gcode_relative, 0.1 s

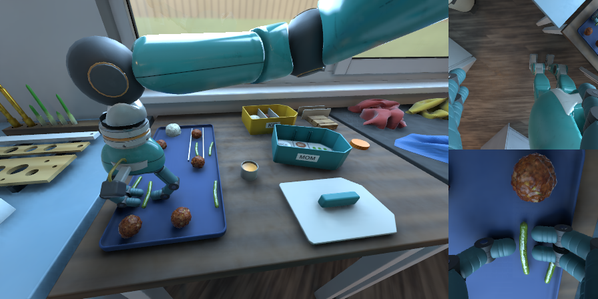R 415 -89 3, 7 9 -99, 58 81 11, 15, tips 0 -16 127, 12 16 131, -12 16 130. L 298 239 424, 0 0 -100, 0 -100 0, 126, tips 0 75 145, 12 -74 147, -12 -74 147. Base. Head -46 36. Camera 169 -63 266, 57 -58 -58, -72 -70 0

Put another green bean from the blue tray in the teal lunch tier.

T1 G91 G1 X0.0 Y0.0 Z0.0 A0.0 B0.0 C0.0 S8.8
T1 M100 (thumb) 0.0 1.1 -0.2
T1 M100 (index) 0.0 -1.0 0.0
